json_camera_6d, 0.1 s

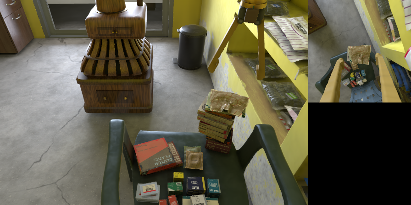R 283 -109 771, 1 77 64, 95 19 -25, 138. Camera 1167, -1 -76 -64
{"arm": {"position": [0.283, -0.109, 0.771], "rotation": [0.313, -0.609, 0.729, 0.950, 0.194, -0.246], "gripper": 0.138}}

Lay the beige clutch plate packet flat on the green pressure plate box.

{"arm": {"position": [0.284, -0.112, 0.769], "rotation": [0.313, -0.612, 0.726, 0.950, 0.196, -0.244], "gripper": 0.140}}
